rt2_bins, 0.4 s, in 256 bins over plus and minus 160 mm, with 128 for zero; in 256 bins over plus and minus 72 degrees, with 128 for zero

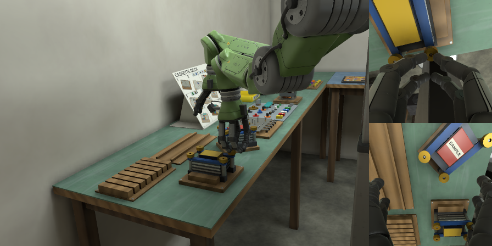R 416 -198 150, 0 0 -100, -100 0 0, 126, tips 18 -80 143, 18 80 143, -18 80 143, -18 -80 143. L 268 -16 102, -10 2 -100, -24 -97 0, 8, tips 18 11 147, 18 -13 147, -18 -8 147, -18 9 147. Base. Camera -89 858 464, 50 -82 -28, -86 -50 -7

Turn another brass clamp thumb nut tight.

0 128 128 128 128 128 128 0 128 128 128 128 128 128 128 128 128 128 128 128 132 136 122 128 128 71 255 127 110 119 128 153 116 128 150 114 128 107 115 128 128 128
